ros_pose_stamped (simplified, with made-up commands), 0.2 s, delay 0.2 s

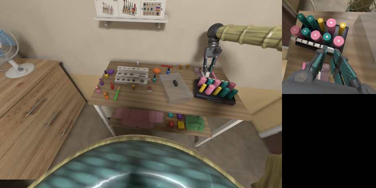R 791 -347 137, -40 -15 -90, 10 97 -20, 21. Camera 126 13 582, 63 11 -77, 18 -98 0
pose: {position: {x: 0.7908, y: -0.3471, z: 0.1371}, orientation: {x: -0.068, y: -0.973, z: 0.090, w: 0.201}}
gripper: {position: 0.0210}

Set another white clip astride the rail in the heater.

pose: {position: {x: 0.7905, y: -0.3477, z: 0.1315}, orientation: {x: -0.069, y: -0.973, z: 0.090, w: 0.201}}
gripper: {position: 0.0122}
